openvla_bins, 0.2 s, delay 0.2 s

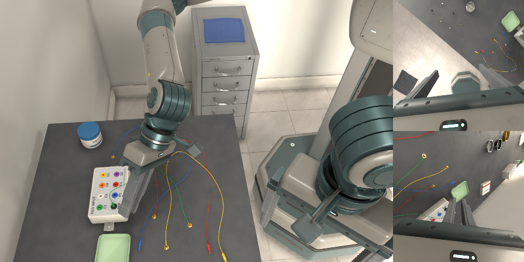R -148 168 744, -37 87 32, -40 16 -90, 16. L 169 172 524, 0 63 78, -80 -47 38, 128. Camera 784, 0 -63 -78

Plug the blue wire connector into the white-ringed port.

132 134 129 129 60 119 32 128 128 128 128 128 128 255
